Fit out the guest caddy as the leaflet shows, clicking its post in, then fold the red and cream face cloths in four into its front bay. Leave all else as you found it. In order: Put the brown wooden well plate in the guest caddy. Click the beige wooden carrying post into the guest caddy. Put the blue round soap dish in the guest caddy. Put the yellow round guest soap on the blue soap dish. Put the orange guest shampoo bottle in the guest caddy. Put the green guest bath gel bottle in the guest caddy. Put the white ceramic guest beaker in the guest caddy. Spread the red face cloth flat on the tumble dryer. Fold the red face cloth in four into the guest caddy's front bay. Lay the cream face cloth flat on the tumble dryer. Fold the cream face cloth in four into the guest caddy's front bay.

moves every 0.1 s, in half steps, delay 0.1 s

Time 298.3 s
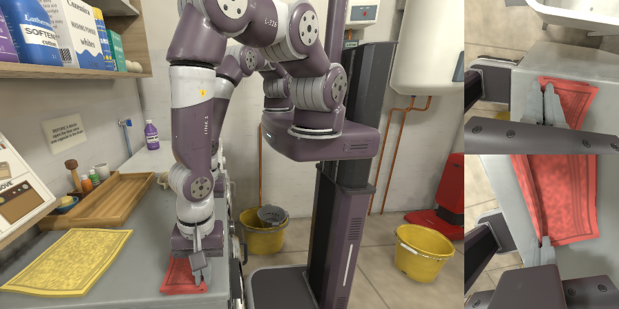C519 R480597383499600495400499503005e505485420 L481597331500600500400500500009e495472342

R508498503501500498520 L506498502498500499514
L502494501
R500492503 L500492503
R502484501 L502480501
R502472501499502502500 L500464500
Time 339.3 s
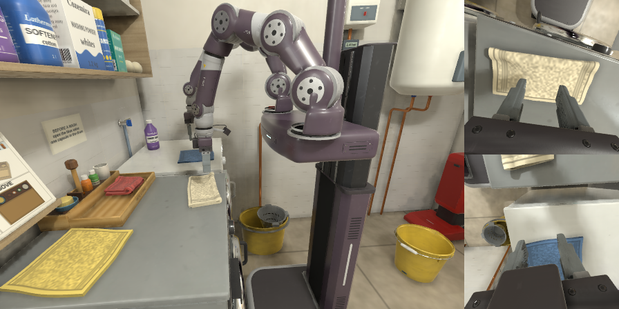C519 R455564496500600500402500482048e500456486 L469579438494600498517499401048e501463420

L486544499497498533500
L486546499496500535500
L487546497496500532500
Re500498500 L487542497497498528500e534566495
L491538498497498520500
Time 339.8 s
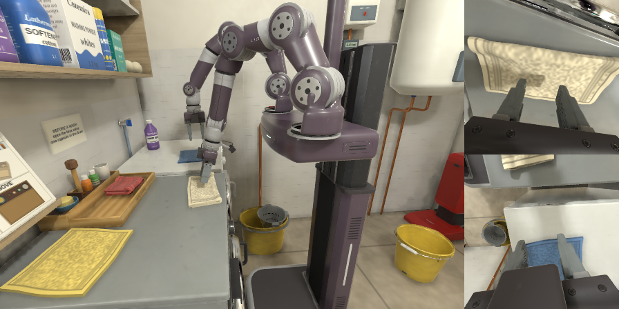C519 R455564496500600500402500482048e500456486 L465591438469595494518500402048e508475421

L496534499499500512500
L498526499
L500518497
L502510497
L501510496500500500490
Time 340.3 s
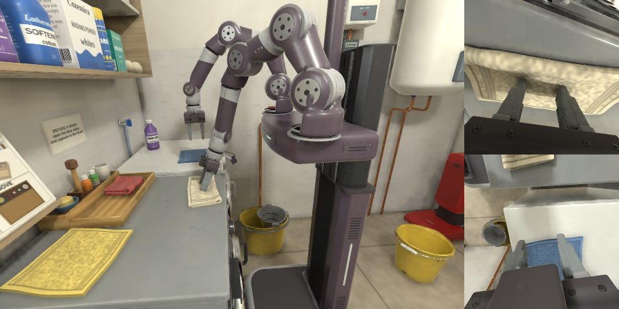C519 R455564496500600500402500482048e500456486 L464598438460591492519500402048e510484421

L501510496500500500490
L502510497500500500490
L504510495500500500490
L502510494
L502510494498500499503
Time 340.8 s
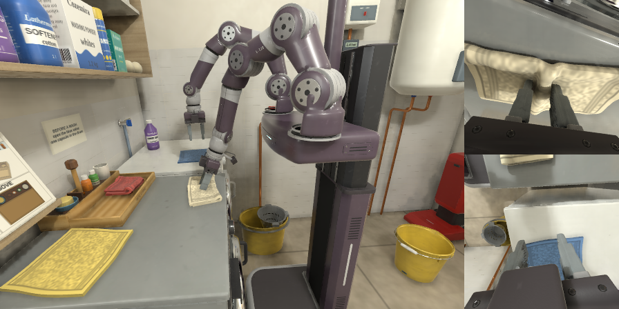C519 R455564496500600500402500482048e500456486 L464598438459591493519501402029e511484421

L502510494498500499490
L501510496498500499490
L499510494500500500490
L499510494500500500490
L499510494498500499491
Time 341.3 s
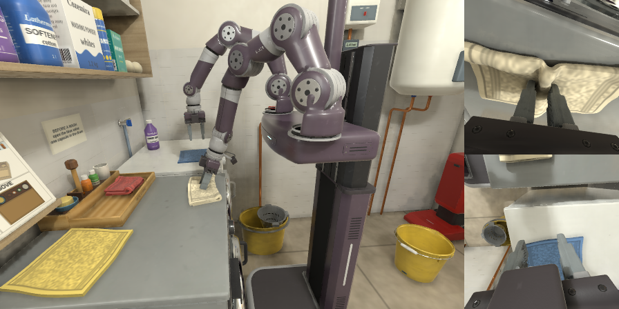C519 R455564496500600500402500482048e500456486 L463598438459591493519501402015e511484421

L499510494498500499493
L499510494500500500493
L502510494500500500494
L502510494498500499495
L502510494500500497495
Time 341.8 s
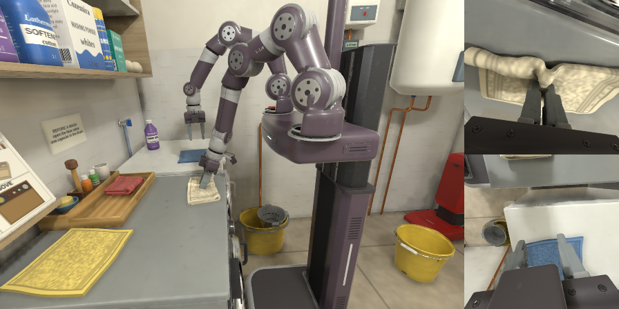C519 R455564496500600500402500482048e500456486 L463598438459591493519501402010e511484421

hold
hold
L502494494
L501472496499500502500
L500440497
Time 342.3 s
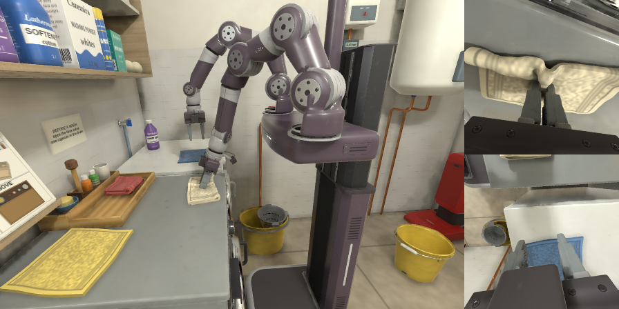C519 R455564496500600500402500482048e500456486 L463597438460591493519500402010e511482421

L501414498499500502500
L503400500499500502500
Re500502500 L501398498499500502500e516414489
L497400500498500503500
L487400500
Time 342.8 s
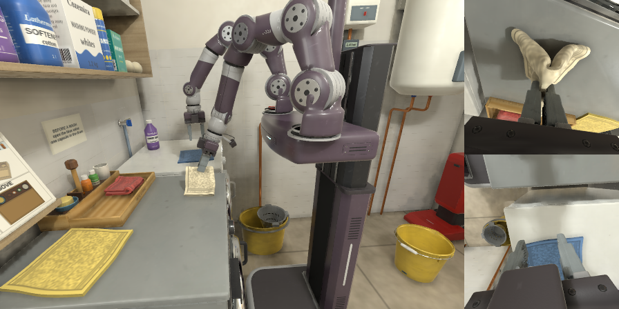C519 R455564496501600500402501482048e500456486 L463574438458590493518501402010e516462417

L468416499499502504500
L443430499499502504500
L417458500498504506500
L402480500498506509500
L393494499500506510500
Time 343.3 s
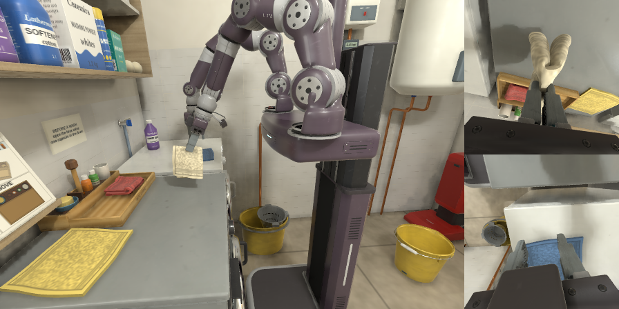C519 R455564496500600500402500482048e500456486 L452557438455589493517500401010e513454414

L389496501500506510500
L390498499500506510500
L389498501500508510500
L390498499500508510500
L387498500500506510500
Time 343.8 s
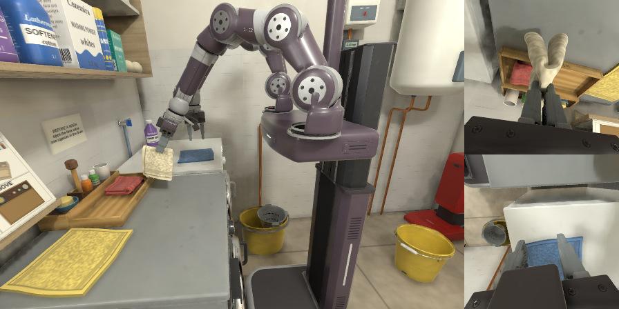C519 R455564496500600500402500482048e501456486 L421557438449586494511500401010e496466415

L388498498502506511500
L391498498502506511500
L399506494502506511500
L413518486500506510500
L441532475502506507500
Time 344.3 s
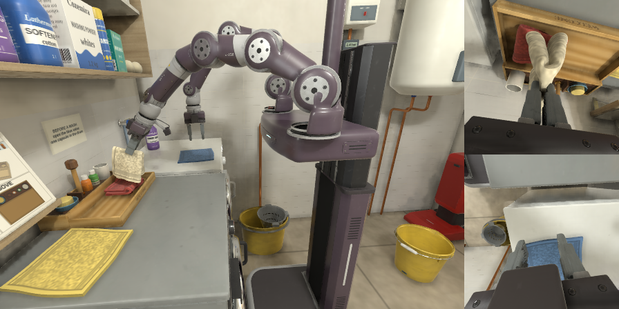C519 R455564496500600500402500482048e501456486 L395558438444583497507501400010e484479414

L469544469505504506500
L489548462508502503500
L500548457509502502500
L504546452512502501500
L503542450516504502500
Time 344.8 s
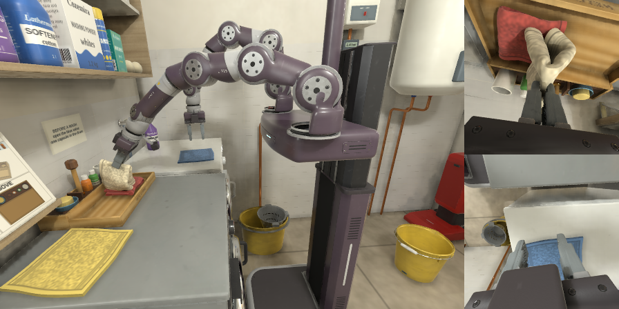C519 R455564496500600500402500482048e501456486 L387571428441581503503506400009e478491407

L506536449517504501500
L506532446517504501500
L504528445516502499500
L504530445516502499500
L503528450517504501500
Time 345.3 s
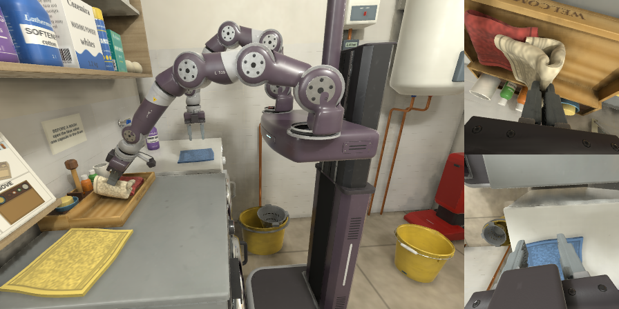C519 R455564496500600500402500482048e501456486 L387580415441579516500520402009e476494395

L502522451517504501500
L503522450517504501500
L503522450516504499500
L503522450516504499500
L504520452516502499500
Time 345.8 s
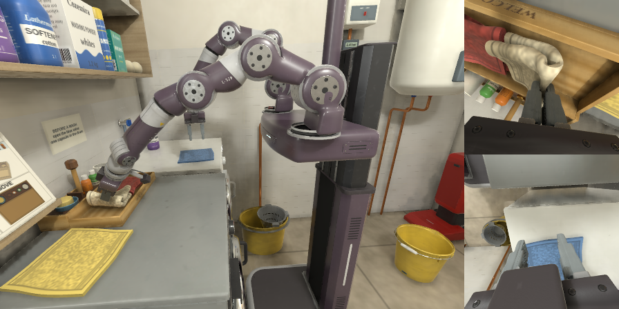C519 R455564496500600500402500482048e501456486 L387586403442576528497533406009e479504386

L504518458513502500500
L503512470510502500500
L502504484
L502500494502500501500
L503498500
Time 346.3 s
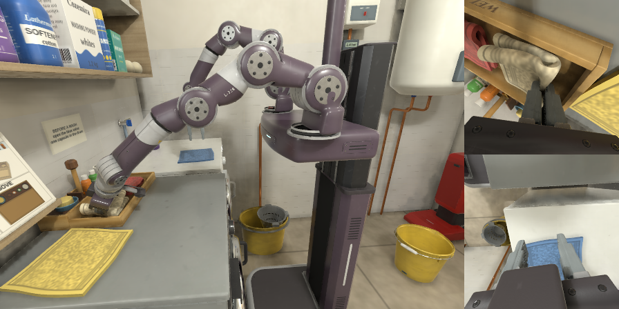C519 R455564495500600500402500482048e501456486 L387590394443573537495542409009e479512378

hold
L503498500
L503498500500500500510
L503498500500500500504
L503496500500500500511
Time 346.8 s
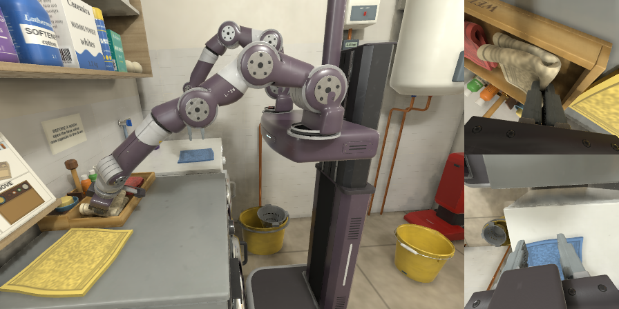C519 R455564495500600500402500482048e501456486 L387591394443573537496542409018e480512378

L503494500
L503492500
L502484497
L503472492
L513452490497500500500
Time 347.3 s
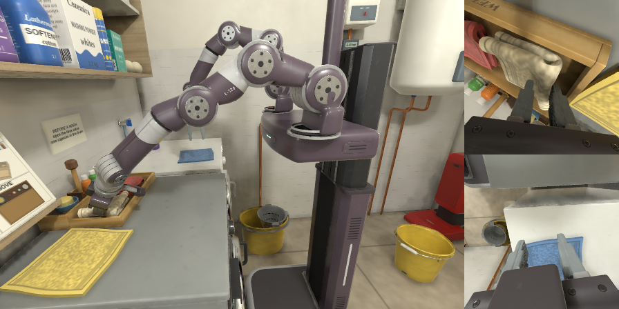C519 R455564495500600500402500482048e501456486 L387588394443573537496542409026e480509377

L526432489494498501508
L546424495490498500500
L567426501483498499506
L580430508478496499500
L586432510476496499506
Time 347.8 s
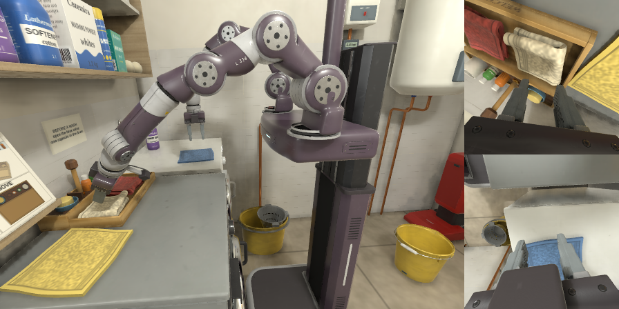C519 R455564495501600500402501482048e501456486 L398572392441576528497533406040e491486380

L586436513477498497500
L584436511478498499500
L570448508481496498500
L554462506486498499500
L532478501491500498500
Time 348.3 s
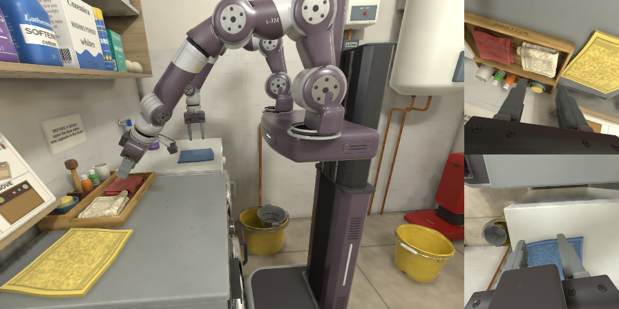C519 R455564496501600500402501482048e500456486 L416557395440579513501517401046e503467385

L513492500497500498503
hold
L503500500
hold
hold
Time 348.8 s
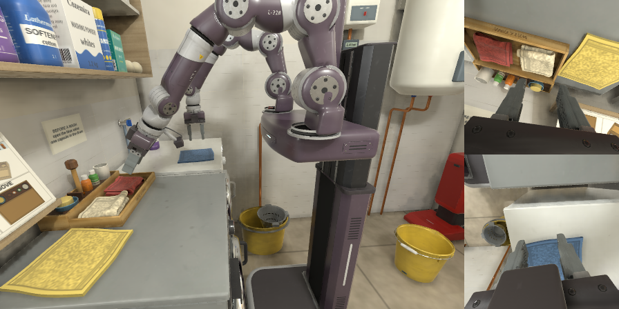C519 R455564495500600500402500482048e501456486 L420555395441580510501513401049e504461386

hold
hold
hold
hold
hold
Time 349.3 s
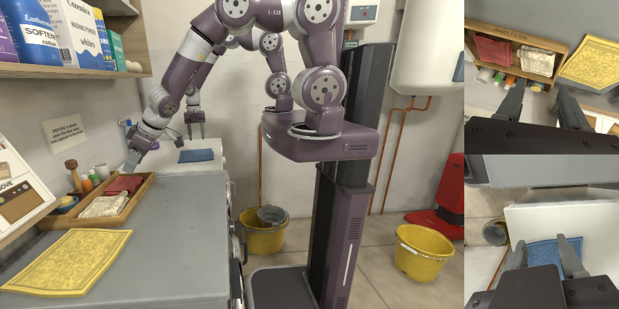C519 R455564496500600500402500482048e501456486 L420555395441580510501513401049e504461386

hold
hold
hold
hold
hold
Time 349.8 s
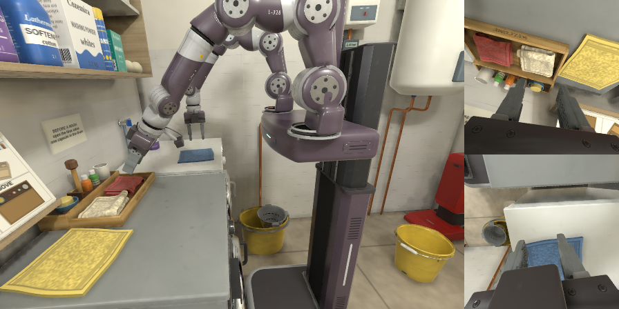C519 R455564496500600500402500482048e501456486 L420555395441580510501513401049e504461386

done
